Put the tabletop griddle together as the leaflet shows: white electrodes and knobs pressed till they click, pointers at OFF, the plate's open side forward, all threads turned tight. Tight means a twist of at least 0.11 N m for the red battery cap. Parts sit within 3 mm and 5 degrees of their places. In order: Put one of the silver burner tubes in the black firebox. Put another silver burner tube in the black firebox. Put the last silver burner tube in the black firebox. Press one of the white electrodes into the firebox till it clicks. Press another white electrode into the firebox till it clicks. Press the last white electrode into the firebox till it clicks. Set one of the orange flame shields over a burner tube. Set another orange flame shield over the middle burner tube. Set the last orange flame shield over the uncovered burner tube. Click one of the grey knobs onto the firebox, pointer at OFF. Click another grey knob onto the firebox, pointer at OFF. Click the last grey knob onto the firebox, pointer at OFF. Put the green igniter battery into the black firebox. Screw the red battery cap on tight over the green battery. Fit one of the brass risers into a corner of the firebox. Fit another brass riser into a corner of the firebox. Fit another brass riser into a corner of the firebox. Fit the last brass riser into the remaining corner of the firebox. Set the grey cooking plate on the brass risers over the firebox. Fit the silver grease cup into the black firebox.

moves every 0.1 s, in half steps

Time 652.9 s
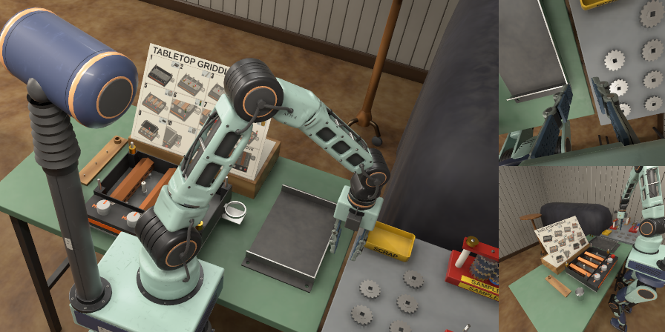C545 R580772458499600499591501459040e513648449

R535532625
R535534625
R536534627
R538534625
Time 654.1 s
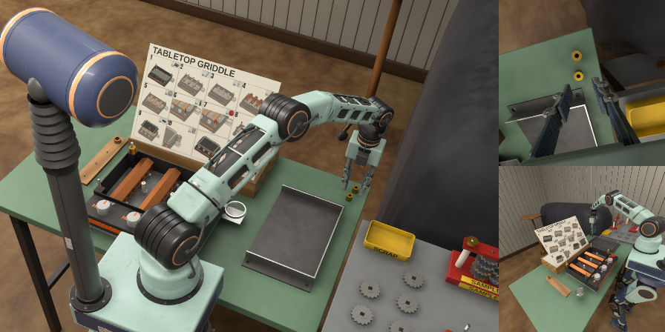C545 R601792531499600499591500460040e533693484

R506504513
R503500503
hold
hold
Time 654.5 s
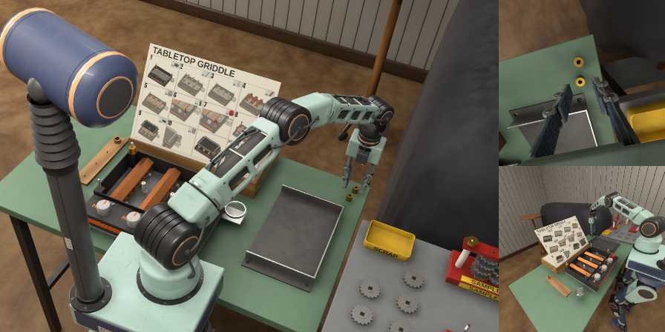C545 R602792533500600499591500460040e534695485

R500504500
R498510501
R497518500
R496526501
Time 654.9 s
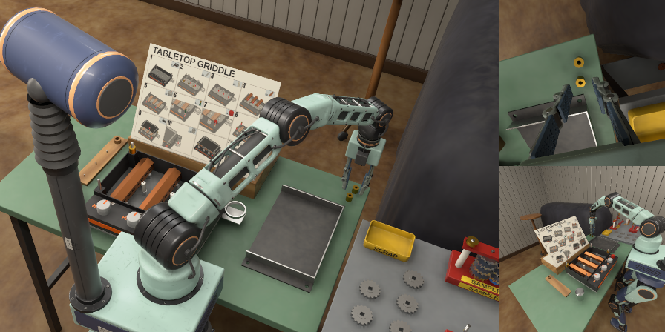C545 R601794533500600499591500460040e534696485

R497534503
R498540501
R497536500
R499528498500500500475
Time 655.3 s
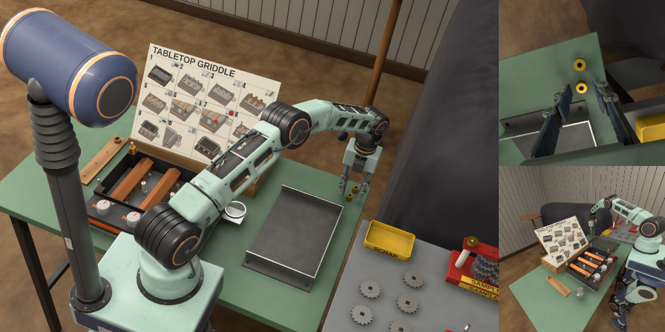C545 R601802533500600499591500460040e535699486

R500520500
R501512502
hold
R500502500
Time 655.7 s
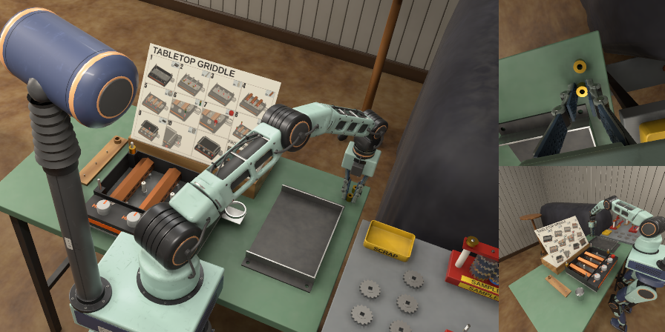C545 R601804533500600499591500460018e535701486

hold
hold
R497492500500500500496
R494480500
R480460498
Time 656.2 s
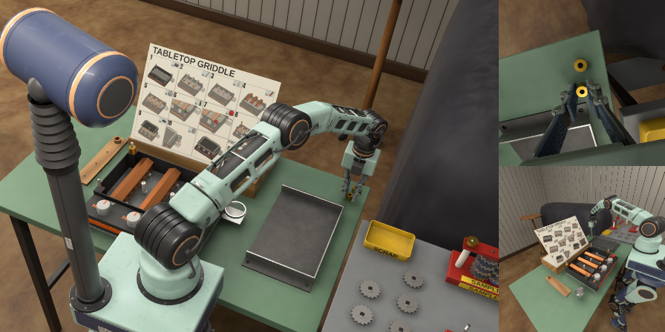C545 R600803533500600499591500460018e535699486

R462446495e464436501
R440432493e448414500
R419426490e434402493
R398424487
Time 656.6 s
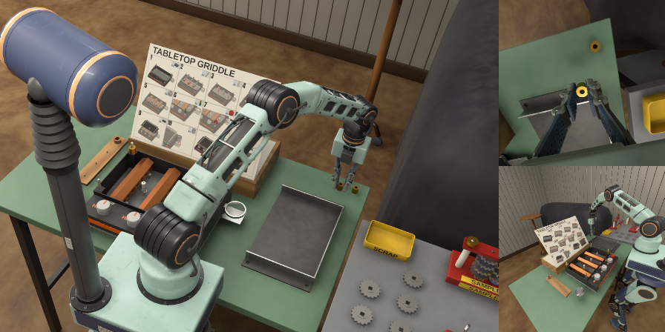C545 R588789532500600500591500459018e524681485

R383424486
R376424484
R376428484
R375436485
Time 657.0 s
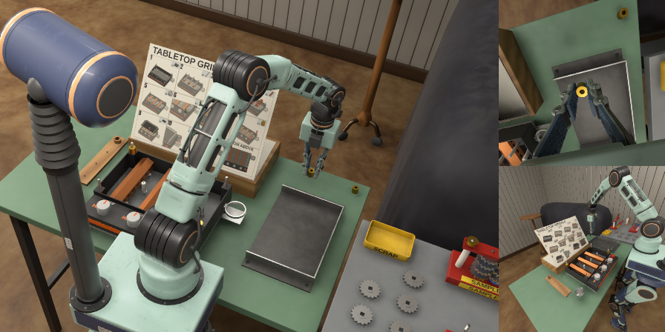C545 R562774528501600501591500459018e505660478

R376450484
R378470485
R378486485
R376496487
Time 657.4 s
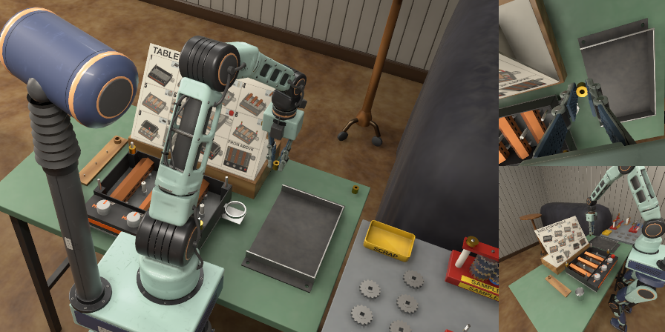C545 R535766525500600500591500459018e490648468

R379500487
R390500488
R407502489
R433514491
